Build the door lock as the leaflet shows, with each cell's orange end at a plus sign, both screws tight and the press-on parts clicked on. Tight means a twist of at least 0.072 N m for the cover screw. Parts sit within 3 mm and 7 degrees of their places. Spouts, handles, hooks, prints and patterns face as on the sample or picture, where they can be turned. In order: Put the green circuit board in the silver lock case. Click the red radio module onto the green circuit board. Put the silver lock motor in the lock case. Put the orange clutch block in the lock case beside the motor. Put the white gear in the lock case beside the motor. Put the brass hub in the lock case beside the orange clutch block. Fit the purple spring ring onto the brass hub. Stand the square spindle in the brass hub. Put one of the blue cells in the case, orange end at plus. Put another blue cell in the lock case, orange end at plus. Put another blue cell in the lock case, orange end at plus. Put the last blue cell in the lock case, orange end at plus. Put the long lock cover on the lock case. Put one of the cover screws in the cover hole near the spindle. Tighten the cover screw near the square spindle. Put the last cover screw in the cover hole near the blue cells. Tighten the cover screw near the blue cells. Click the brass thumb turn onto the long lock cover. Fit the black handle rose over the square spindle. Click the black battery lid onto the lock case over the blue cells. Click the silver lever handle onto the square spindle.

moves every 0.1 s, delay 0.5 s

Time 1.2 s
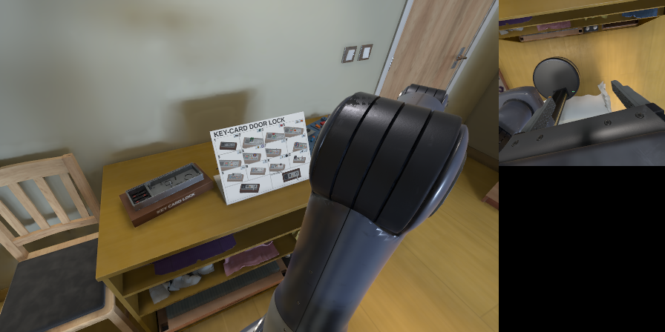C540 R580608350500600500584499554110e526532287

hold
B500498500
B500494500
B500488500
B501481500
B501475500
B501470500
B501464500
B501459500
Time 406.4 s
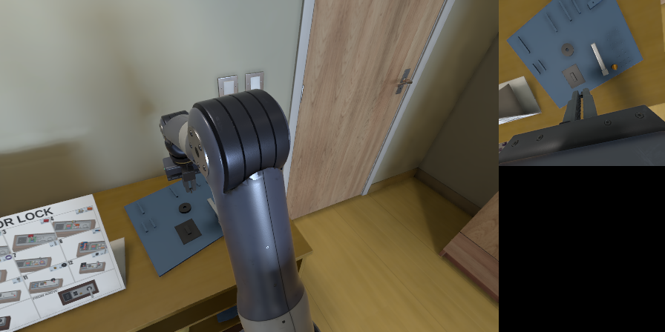C540 R455630376495599511592500538008e495538304

hold
hold
hold
hold
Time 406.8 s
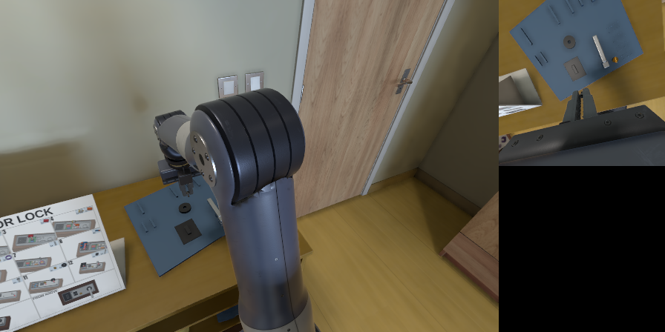C540 R454627371495599511592500539008e498536298

R501500500
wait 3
B500501500
B501506500
B502512500
B503519500
B504525500
B505530500
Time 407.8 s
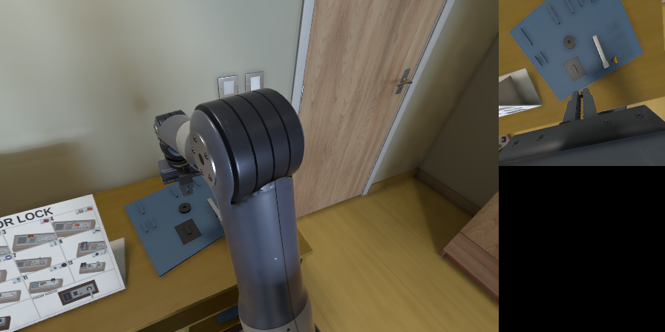C540 R454627371495599511592500539008e498536298

B506536500
B507541500
B508546500
B508551501
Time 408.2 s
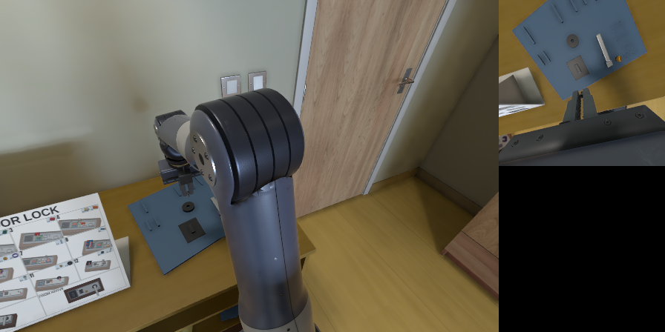C540 R454627371495599511592500539008e497536298

B509556501
B510559500
B510562500
B510565500
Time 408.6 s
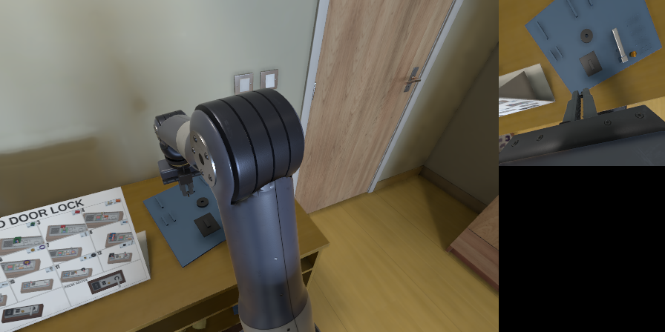C540 R454627371495599511592500539008e495536297

B511568500
B512570500
B512571501
B512571501
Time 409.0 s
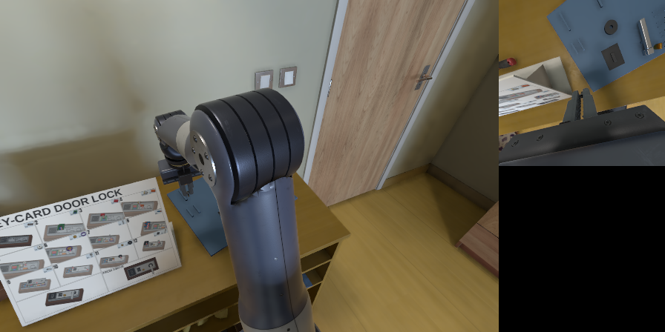C540 R454627371495599511592500539008e497536298

B511571500
B511571500
B511569500
B512568500
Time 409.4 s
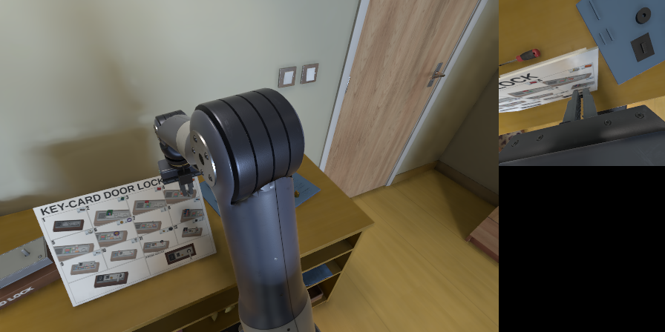C540 R454627371495599511592500539008e498536298

R501500501500500500497 B511567500
B511565500
R501499499500500500497 B510560500
R501499500500500500497 B509556501
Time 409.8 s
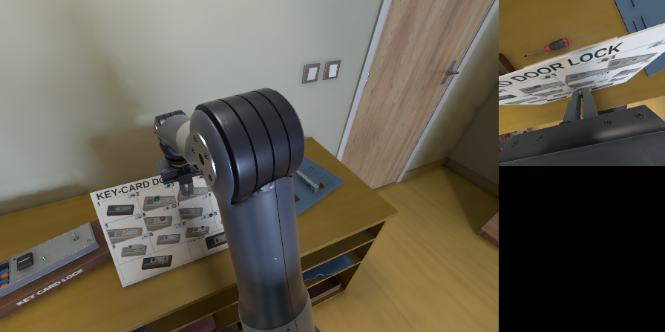C540 R454627371495599511592500539008e494536297

B508552501
R502499500500500501497 B508549500
B507543500
B506538500
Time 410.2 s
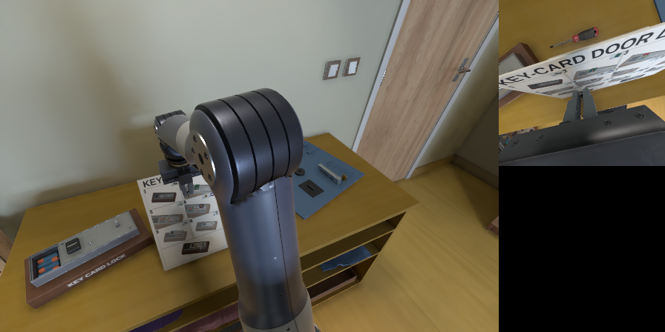C540 R454627371496599511592500539008e495536297

B506533500
R501500500500500500497 B505527500
B503520500
B502514500
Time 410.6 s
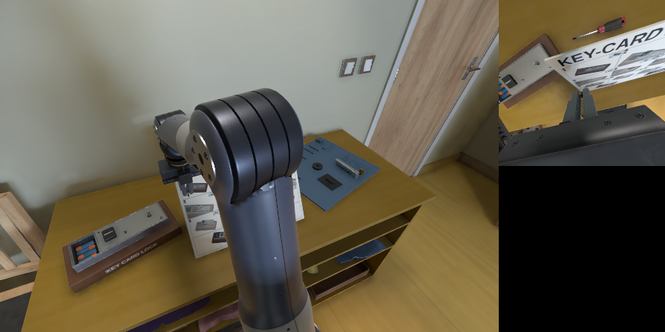C540 R455627371495599511592500539008e496536297

B501508500
hold
hold
hold
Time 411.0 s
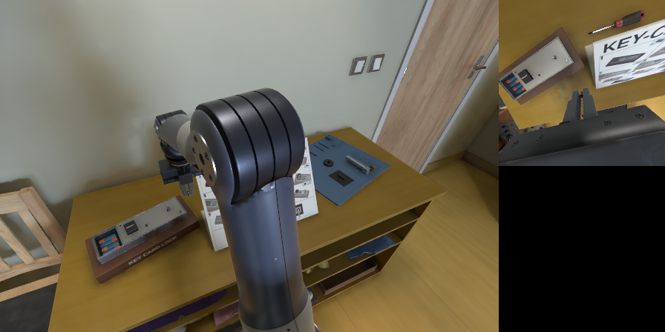C540 R455627371495599511592500539008e497536298

hold
R493502500500499500497
R485506500500499500497
R474511499500498500500
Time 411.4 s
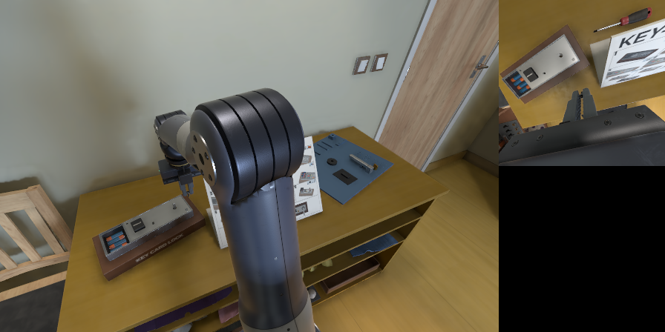C540 R454627371495599511592500539008e498536298

R465514499500496500500
R458516500500495500500
R455518500500494501500
R454519499500494501500
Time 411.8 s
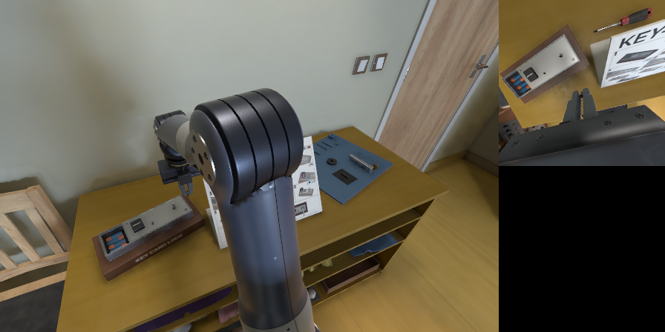C540 R452628371495599511592500540008e496536300

R454518499501494501500
R455518500501493501497
R455519500500493500497
R456521500500494500500
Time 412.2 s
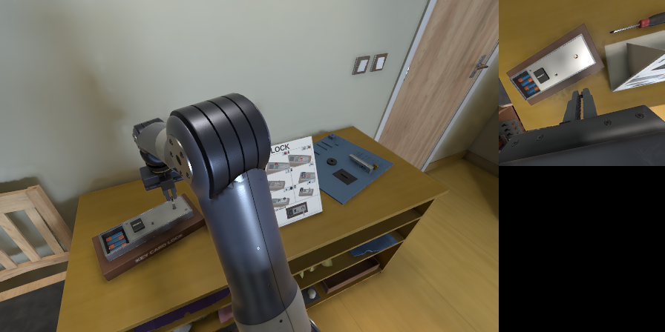C540 R436635372495599510589500545008e485542306

R458522499500495501497
R466524499500496501500
R477524500501497501500
R489520500501498501497
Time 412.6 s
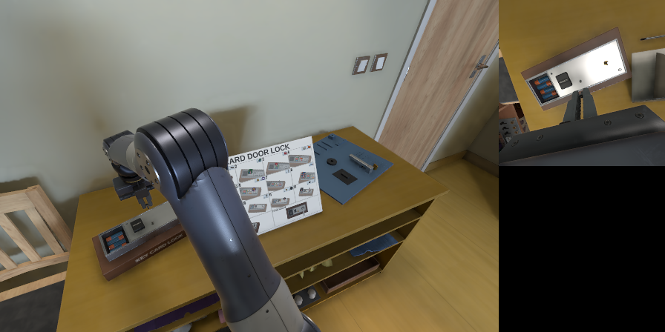C540 R416643372494599510584500554008e472551312

R498513499500499500497
R502506499
R502502500
hold
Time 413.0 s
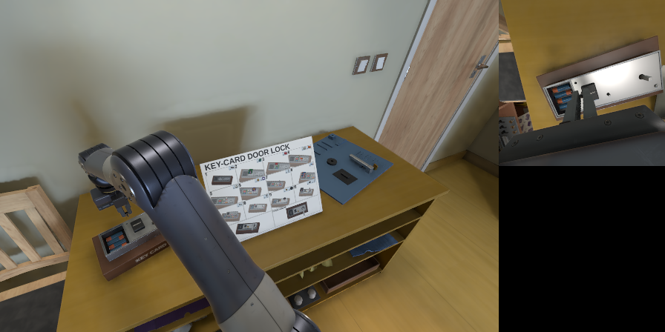C540 R400652372493599510581500559008e463560315

hold
hold
hold
hold
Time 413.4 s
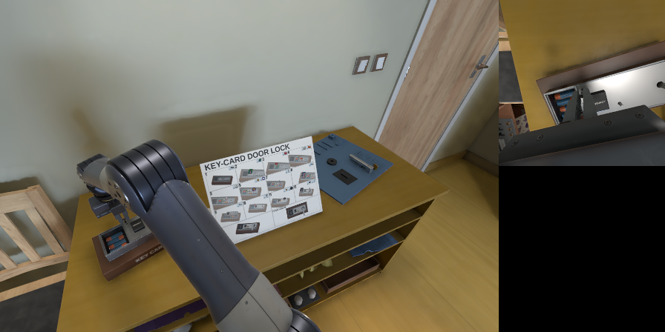C540 R397659372493599510579499561008e459564317

R502498499
hold
hold
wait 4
R500501500
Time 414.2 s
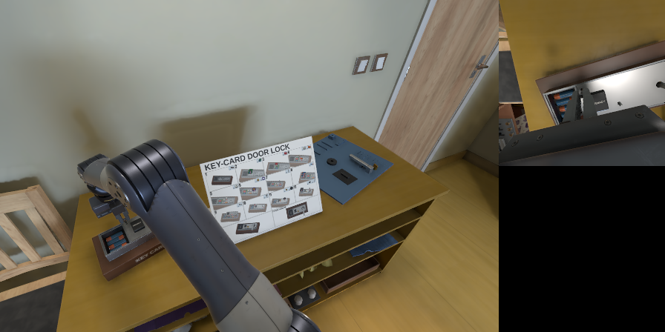C540 R397659372493599510579499561008e460564317

R500503501
R500503501
R500503500
R501504500
R501504500
R501503500
R501503499
hold
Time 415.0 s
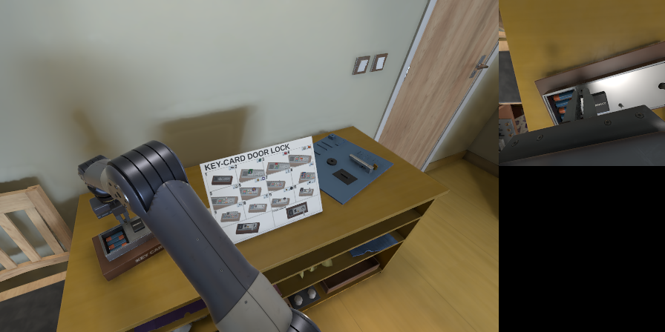C540 R397661372493599510579499561008e459565318

hold
hold
R501501500
R501503500
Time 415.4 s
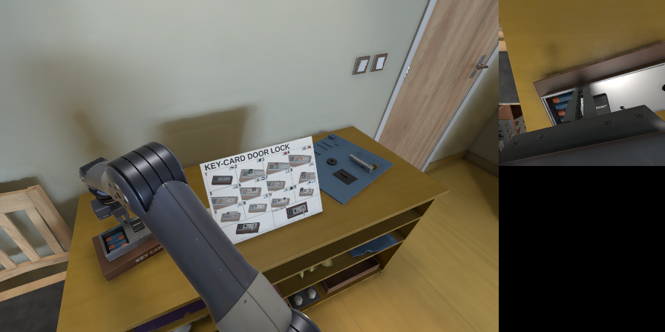C540 R397662372493599510579499561008e458565318

R501503500
R502502499
hold
R501500499
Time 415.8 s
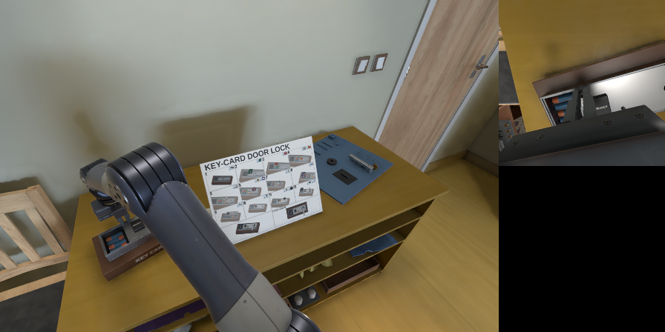C540 R397663372493599510579499561008e458566318

hold
hold
R501500499500500501510
R501500499500500501507
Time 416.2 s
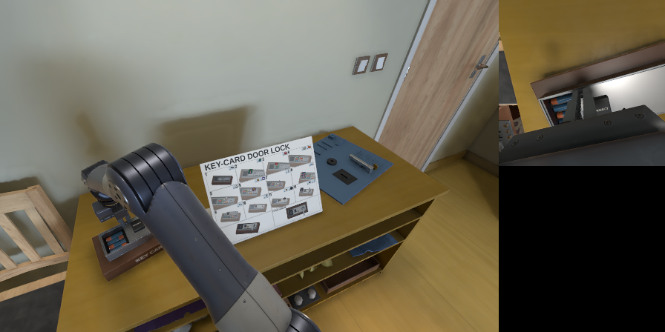C540 R397665372493599510579499561008e458566318

R501500499500500500500
hold
hold
hold
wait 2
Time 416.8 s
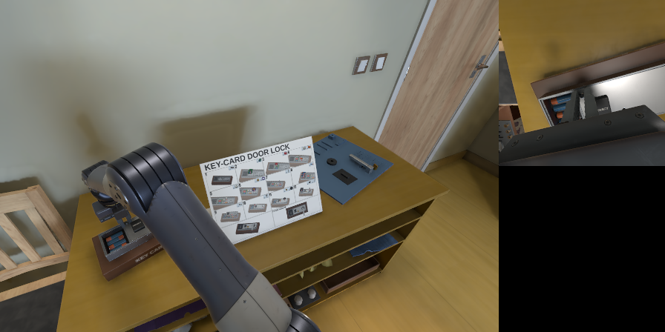C540 R396665372492599510579500561018e458566318

hold
R502494500500499500500
R502489500500495499500
R501489500500483498500
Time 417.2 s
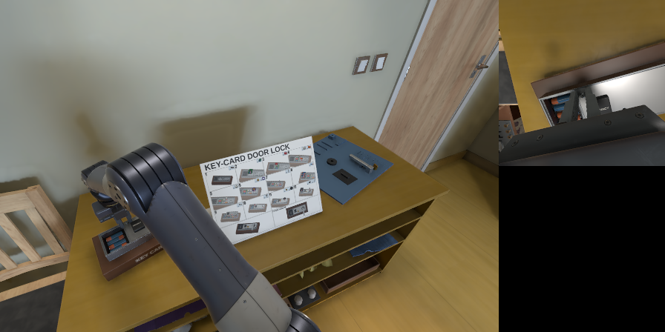C540 R396665372493599510579500561015e458566318

R500495500500470496500
R500498500500462496500
R501498498500459496500
R501498498500458496500
R500498498499457496500
